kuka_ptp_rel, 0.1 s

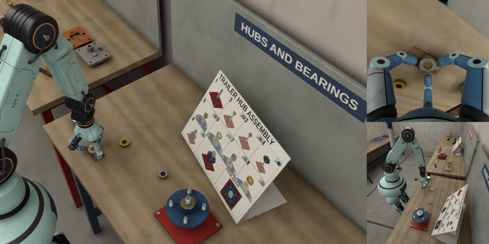R joints -17 30 136 -9 9 -62, 312 99 15, 0 0 -100, 4 100 0, 47, tips 0 -32 133, 27 16 132, -27 16 132. Torso joints 309. Base. Camera 1 -876 1242, 40 54 -75, 80 -60 -1

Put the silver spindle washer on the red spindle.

PTP_REL {A1 -0.19, A2 0.17, A3 -0.11, A4 -0.20, A5 -0.06, A6 0.38}
GRIP(47.1)
